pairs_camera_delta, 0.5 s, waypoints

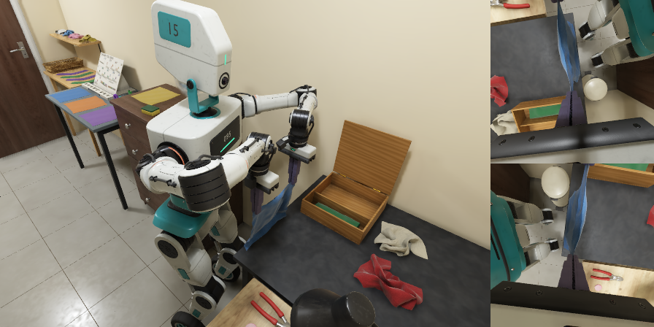R 38 155 936, 0 82 58, 74 39 -55, 2. L 182 64 1062, 0 81 58, -74 -39 55, 2. Base. Camera 883, 0 -82 -58

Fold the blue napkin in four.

R: position x=+33 y=+24 z=-22 rotation rx=+0.1 ry=-0.4 rz=+0.3 grip=-2 | L: position x=+34 y=+23 z=-22 rotation rx=-0.7 ry=+0.1 rz=-0.1 grip=-2 | base forward=+0 left=+0 turn_left=+0.0
